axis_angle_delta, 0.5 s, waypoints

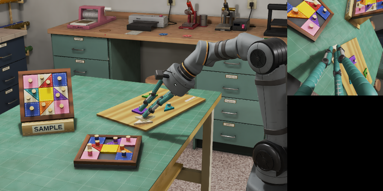R 533 40 85, 68 8 -73, 72 9 68, 15. Camera 7 1317 641, 36 -87 -34, -93 -38 -2

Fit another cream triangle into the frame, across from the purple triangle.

position: 1.6 20.0 0.1; rotation: 0.01 0.01 1.00 28.5; gripper: 0.0
